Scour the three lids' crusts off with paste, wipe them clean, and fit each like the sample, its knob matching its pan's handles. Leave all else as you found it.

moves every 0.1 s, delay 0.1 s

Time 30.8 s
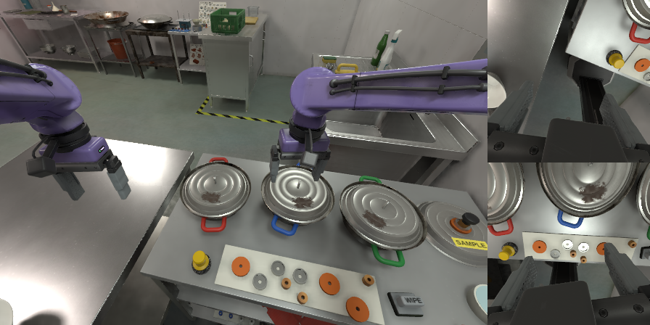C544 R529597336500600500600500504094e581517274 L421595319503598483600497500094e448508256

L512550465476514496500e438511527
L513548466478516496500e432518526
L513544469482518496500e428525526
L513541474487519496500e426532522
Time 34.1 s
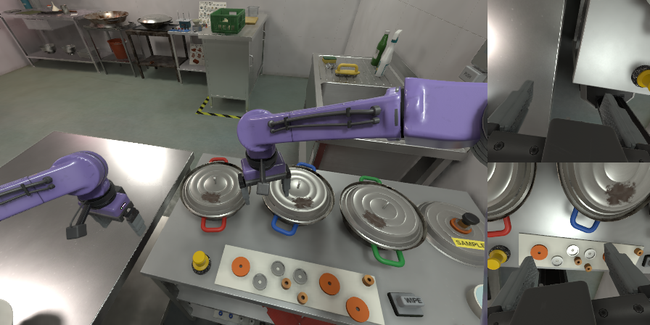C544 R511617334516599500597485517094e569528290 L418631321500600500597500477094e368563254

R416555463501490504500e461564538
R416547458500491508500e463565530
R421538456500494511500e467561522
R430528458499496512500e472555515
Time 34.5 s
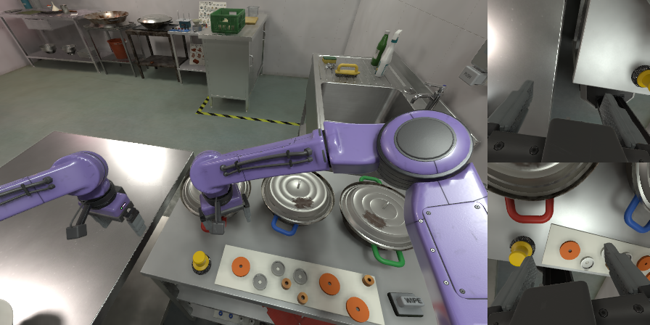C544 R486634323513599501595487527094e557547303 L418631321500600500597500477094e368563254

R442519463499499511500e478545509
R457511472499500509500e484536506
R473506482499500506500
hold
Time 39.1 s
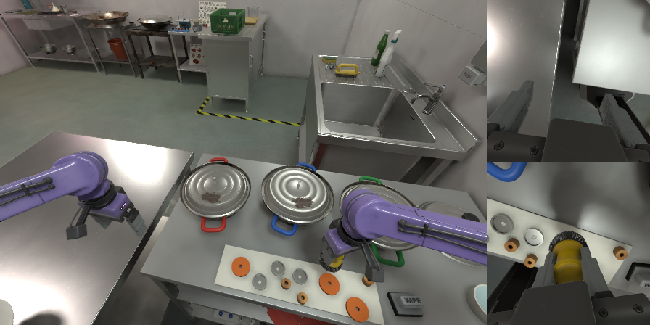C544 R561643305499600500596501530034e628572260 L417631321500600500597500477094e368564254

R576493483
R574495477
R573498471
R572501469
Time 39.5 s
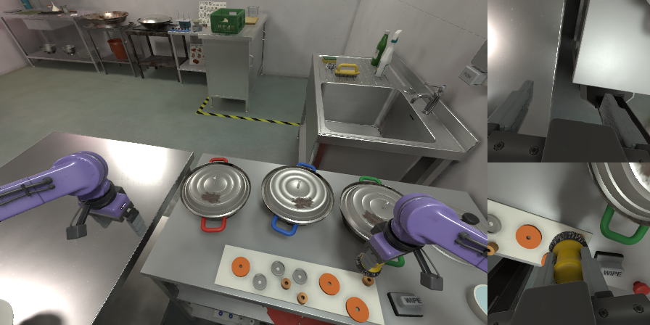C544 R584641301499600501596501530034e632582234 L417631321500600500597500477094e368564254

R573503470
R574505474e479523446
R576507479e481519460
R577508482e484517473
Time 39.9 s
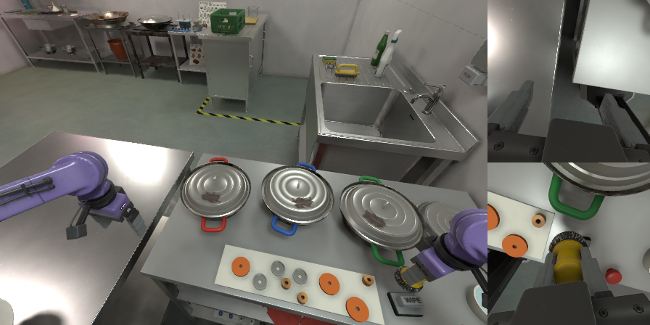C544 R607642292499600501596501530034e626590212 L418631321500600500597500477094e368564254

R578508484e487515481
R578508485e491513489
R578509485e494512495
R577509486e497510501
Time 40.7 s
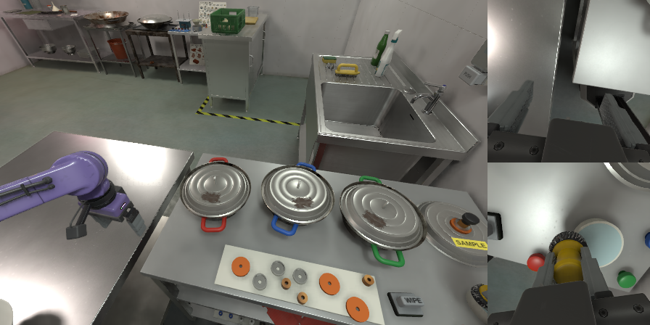C544 R653647283499600500596501529034e621598205 L417631321500600500597500477094e368564254

R532525493
R517520496
R505512499
R499506500
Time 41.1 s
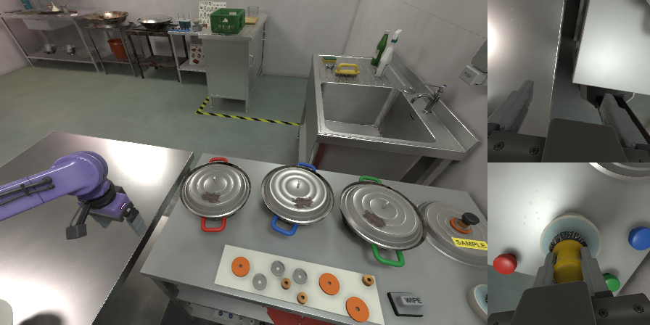C544 R664654281500600500596500529034e622600208 L417631321500600500597500477094e368564254

R500504500
R504501500
R502489502
R495475507e504492502
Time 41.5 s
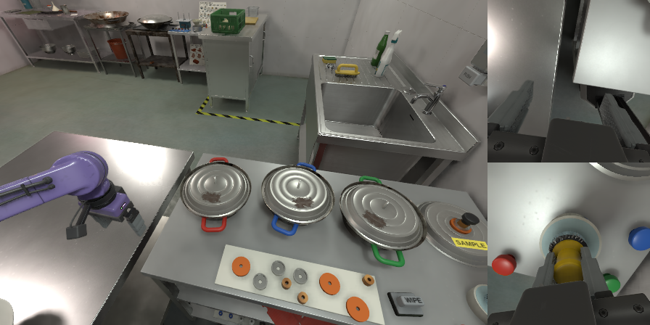C544 R664654281500600500596500529034e622600209 L418631321500600500597500477094e369564254

R479467518e506488504
R463467529e509486510
R451474538
R447479542
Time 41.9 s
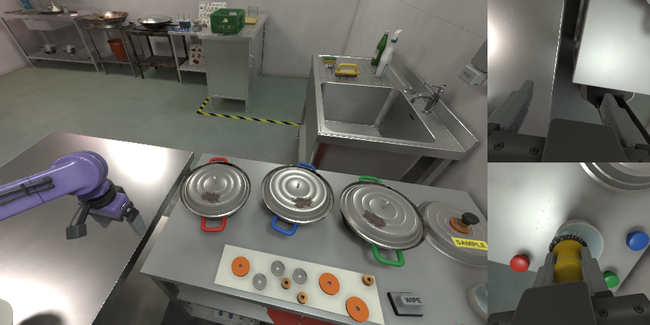C544 R658645287500600500596500529034e624597210 L418630321500600500597500477094e368564254

R445482544
R445483544
R444483544
R444484544
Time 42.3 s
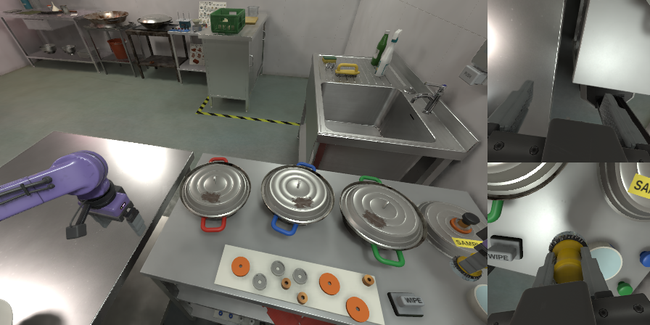C544 R641639301500600500596500529034e628591217 L417630321500600500597500477094e368564254

R444486544
R444490544
R444494545
R444496544
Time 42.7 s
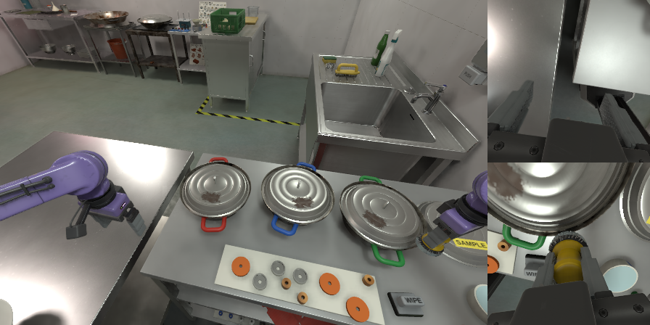C544 R623635314500600499596500529034e631584229 L418630321500600500597500477094e368564254

R448498541
R455499535
R470500524
R484500513
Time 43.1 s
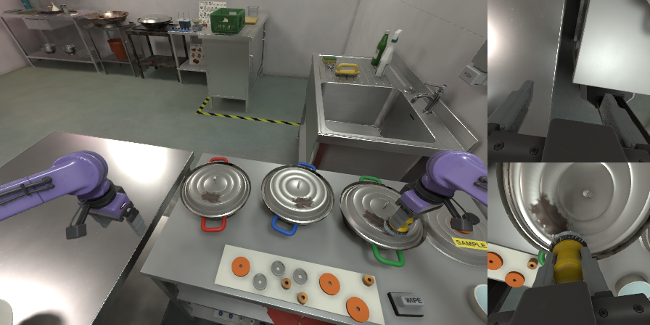C544 R608634327500600499596500529034e632577245 L418631321500600500597500477094e368564254

hold
R499499501
hold
hold
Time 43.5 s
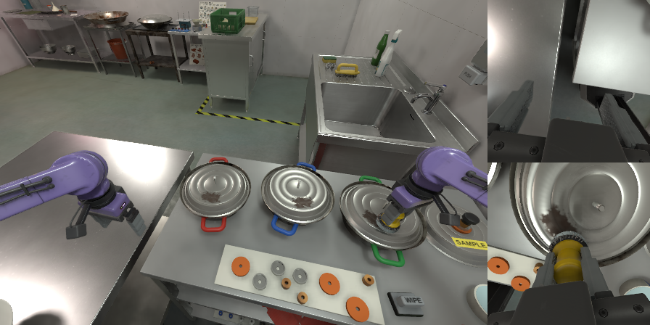C544 R605634329500600500596500529034e631575249 L417630321500600500597500477094e368564254

hold
R501506501
R501512501
R501515501
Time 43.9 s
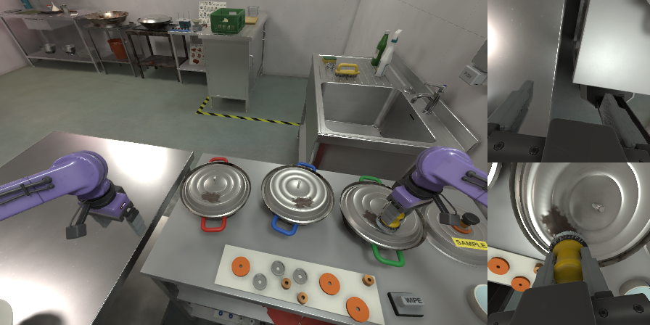C544 R605635329500600500596500529034e631575249 L418630321500600500597500477094e368564254

R499513502
R491508507
R483504514
R474504526 L500500500
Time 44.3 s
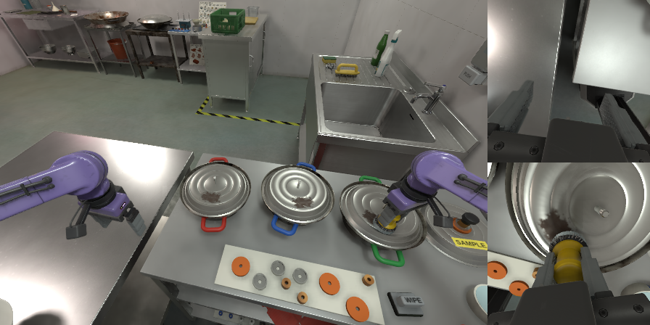C544 R604638331500600500596500530034e631575251 L418630321500600500597500477094e368564255

R471504534
R478503532
R490503521
R508504500
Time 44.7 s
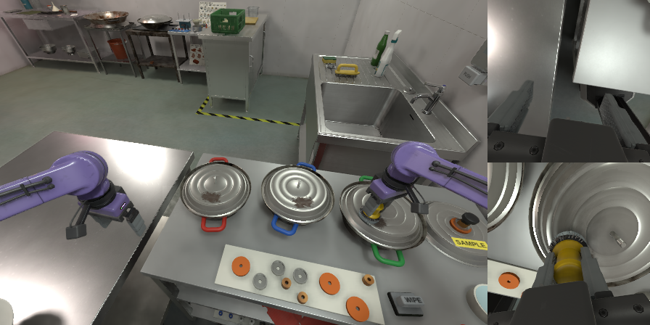C544 R597638339500600500596500530034e628570262 L418631321500600500597500477094e368564254

R522504482
R529504469
R526504466
R512504478
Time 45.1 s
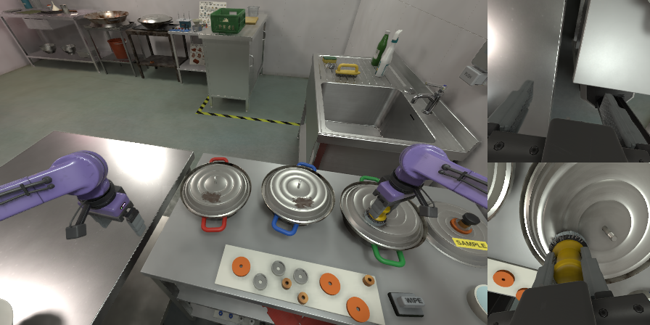C544 R602638335500600500596500530034e629571258 L418630321500600500597500477094e368564254

R495504495
R480504516
R472504530
R476503532
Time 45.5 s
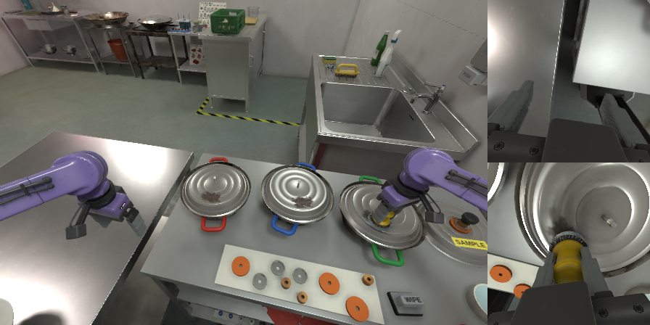C544 R601638334500600500596500529034e630573255 L418630321500600500597500477094e368564255

R487503525
R505504505
R520504486
R528504471
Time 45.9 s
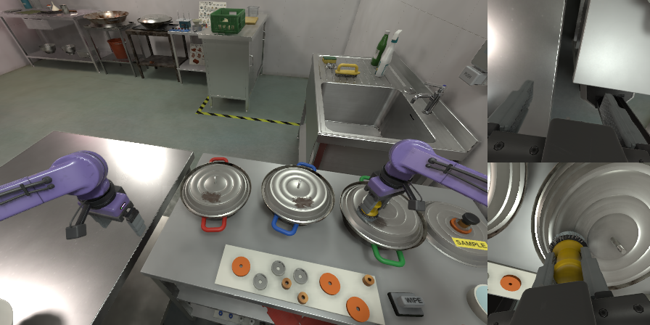C544 R597638340500600500596500530034e627569263 L418631321500600500597500477094e369564254

R527504465
R514504475
R499504490
R483504512
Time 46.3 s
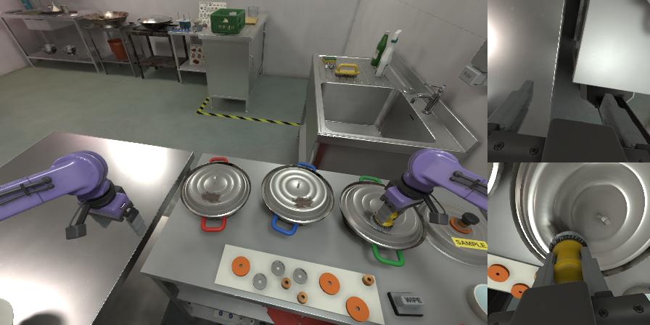C544 R604638332500600501596500529034e630573253 L418630321500600500597500477094e368564255

R473504527
R475503532
R484503528
R501504510
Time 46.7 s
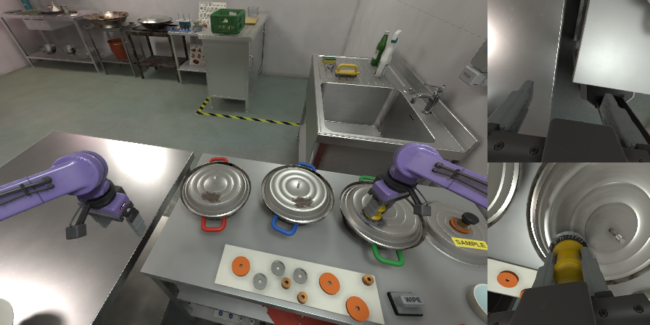C544 R597638339500600500596500529034e628570260 L418630321500600500597500477094e368564255

R516504491
R526504473
R528504465
R518504472
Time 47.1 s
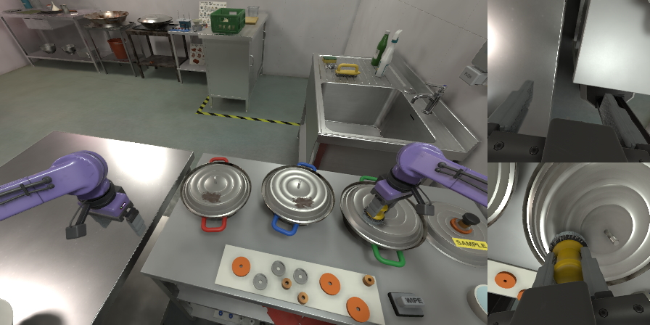C544 R601638336500600500596500529034e628570259 L418630321500600500597500477094e369564254

R503504486
R486504508
R475504524
R474503532
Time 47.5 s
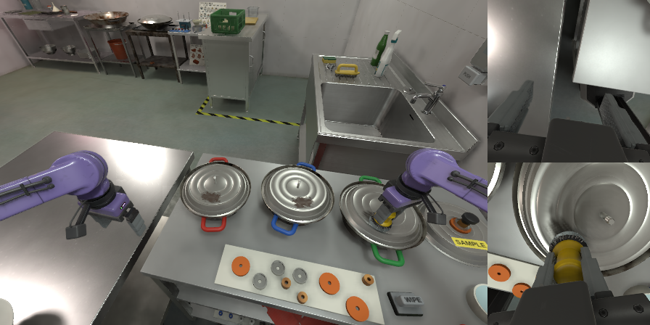C544 R602638333500600500596500529034e630573254 L418630321500600500597500477094e368564255

R481503530e487489534
R497504514
R513504495
R525504476
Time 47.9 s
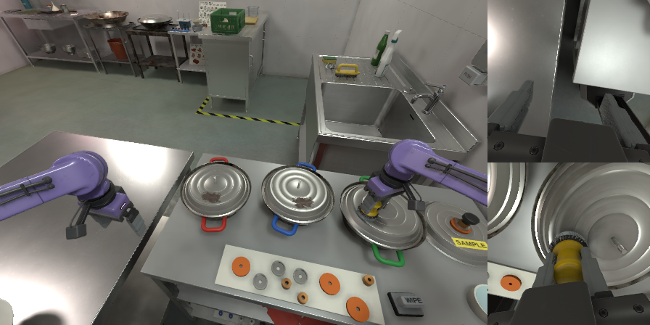C544 R597638340500600500596500530034e627569263 L418631321500600500597500477094e369564254

R529504465
R520504470
R507504482
R489504503
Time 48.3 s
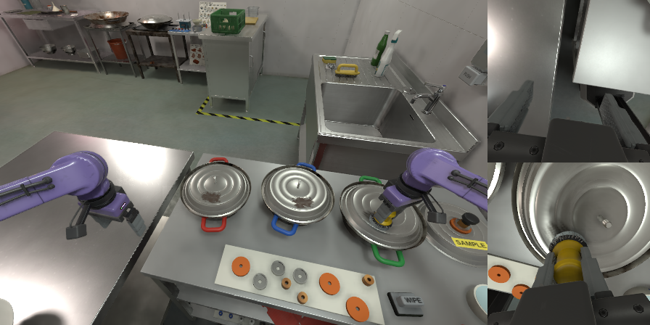C544 R604638332500600501596500530034e630573254 L418631321500600500597500477094e368564255

R477504521
R473504532
R476501533
R479491525
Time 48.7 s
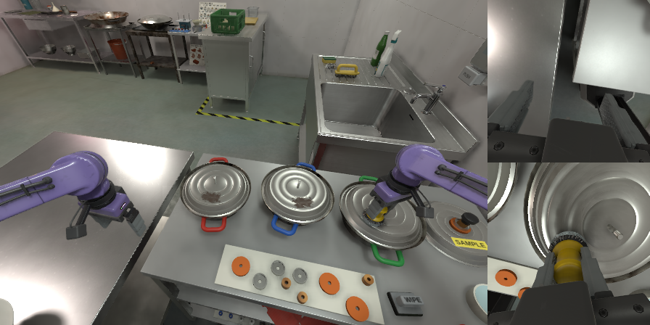C544 R598638338500600500596500529034e629571259 L418631321500600500597500477094e368564255

R479480517
R468478512e490488518
R455483511e485489526
R443494512
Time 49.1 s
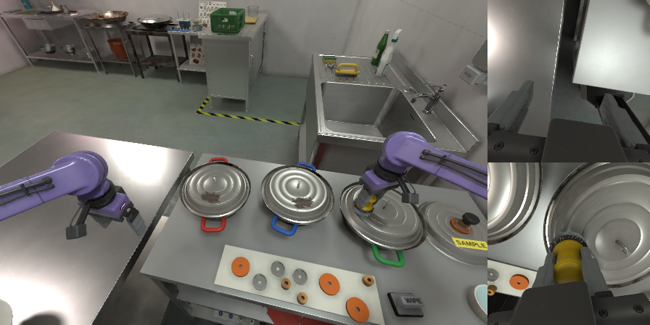C544 R590634343500600500596500529034e624566266 L417630321500600500597500477094e368564254

R437500515
R436503516
R437504515
R443503513e470492533
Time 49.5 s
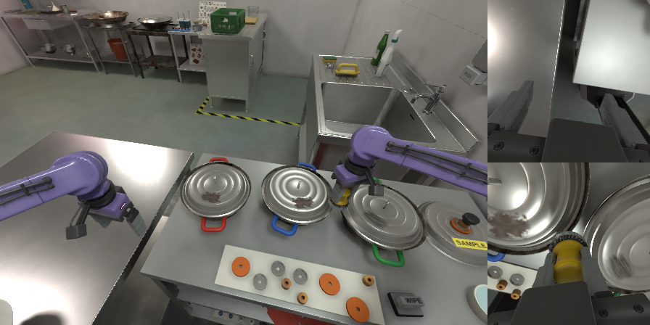C544 R571633347500600499596500529034e618562277 L418631321500600500597500477094e368564254

R451503510e473496528
R466502507e482500518
hold
hold
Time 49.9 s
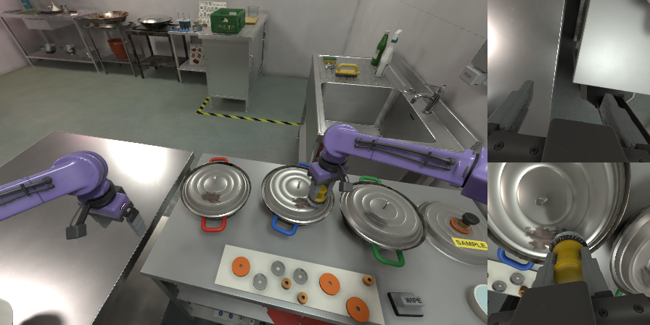C544 R557634351500600500596500530034e609560287 L418631321500600500597500477094e368564254

hold
hold
hold
R500506501
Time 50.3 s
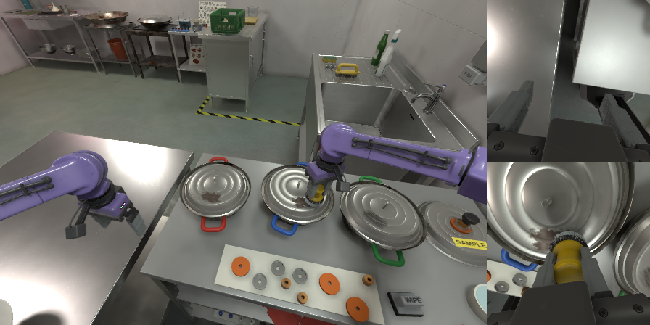C544 R556634351500600500596500529034e608560288 L417630321500600500597500477094e368564254

R501512502
R501515501
R499513500
R490509497
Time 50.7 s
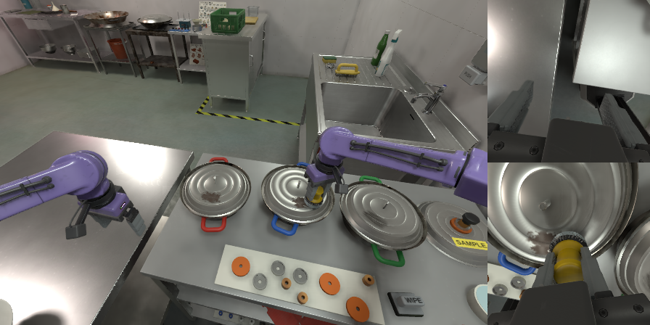C544 R556637352500600500596500529034e607561289 L418630321500600500597500477094e368564254

R479505494
R464504494
R456504496e478498517
R461504500
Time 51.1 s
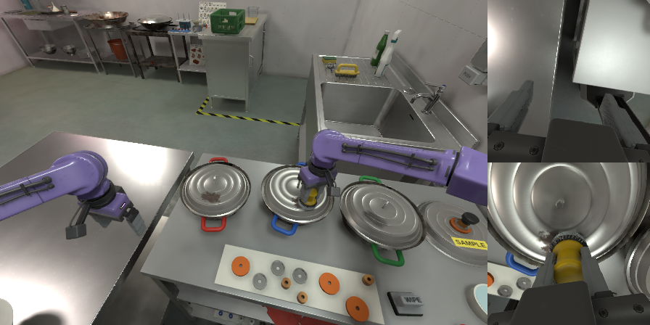C544 R549638351500600500596500530034e605560291 L417630321500600500597500477094e368564255

R477504504
R504504506
R528504507
R542504505
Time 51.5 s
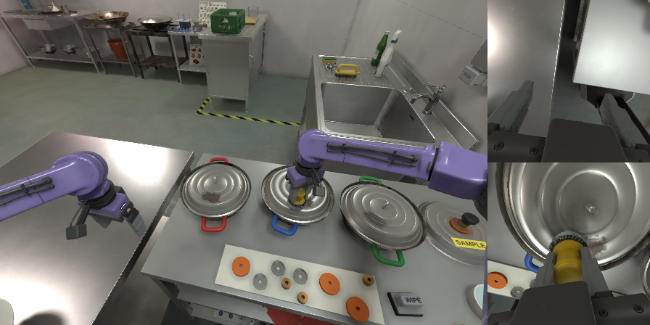C544 R543638352500600500596500530033e600560295 L418631321500600500597500477094e369564255

R543504501e524505482
R525504496e516505488
R502504493e506504496
R476504493
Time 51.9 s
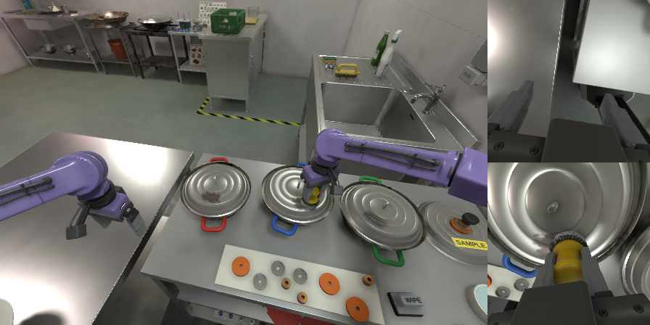C544 R554638352500600500596500529033e606561290 L417630321500600500597500477094e368564254

R460504494
R460504499
R472504503
R498504506
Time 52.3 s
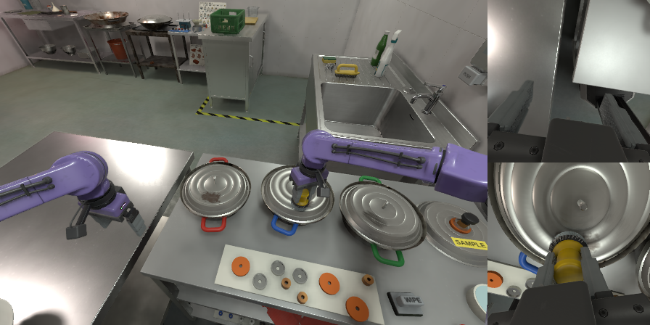C544 R544639351500600500596500530034e602560293 L418631321500600500597500477094e368564255

R522504507
R540504505e521507486
R545504502e525507482
R530504497e519506486
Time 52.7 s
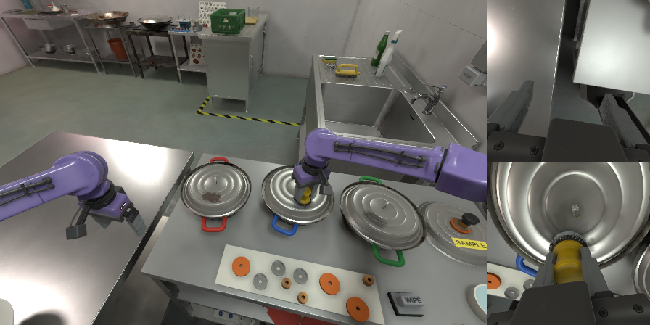C544 R549638352500600500596500530033e603560293 L418631321500600500597500477094e369564254

R508504493
R481504492
R462504494
R459504498
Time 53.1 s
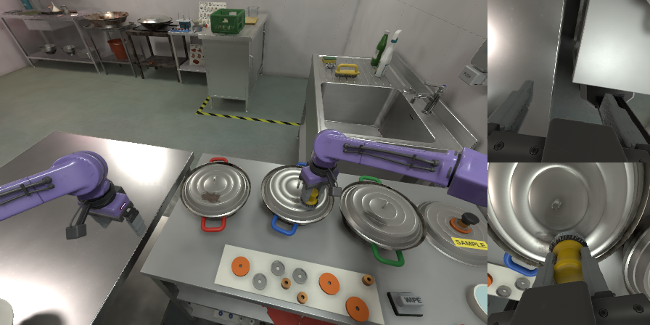C544 R551638351500600500596500530034e606561290 L417630321500600500597500477094e368564254

R468504502e481500514
R493504506e494503505
R517504507e508507496
R537504505
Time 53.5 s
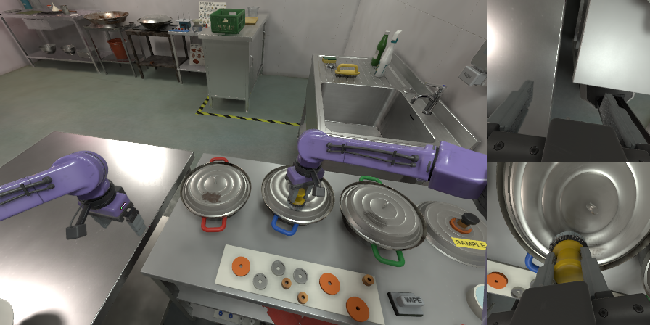C544 R543638351500600500596500530033e600560295 L418631321500600500597500477094e369564254

R545504502
R534504498
R514504494
R487504493
